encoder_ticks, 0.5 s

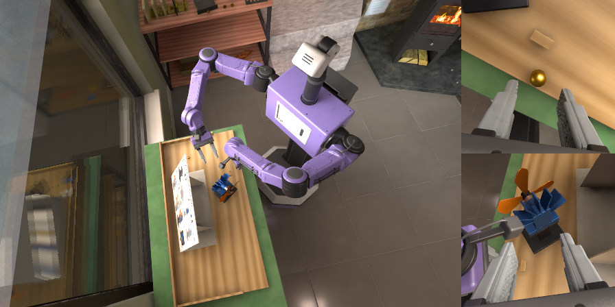R joints 100 70 83 115 107 60 -56, 495 -149 232, 20 71 -67, 96 -27 0, 50. L joints 107 -1 65 94 85 77 57, 389 -94 77, 0 0 -100, -15 -99 0, 46. Torso joints 790. Base. Camera 633 308 1314, -19 -35 -92, -76 64 -9
3187,2849,2995,3355,3261,2729,1406,50,3267,2031,2793,3117,3020,2922,2701,46,790,0,0,2048

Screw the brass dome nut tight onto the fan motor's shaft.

3187,2849,2995,3355,3261,2729,1406,50,3253,2024,2781,3110,3014,2906,2507,46,790,0,0,2048
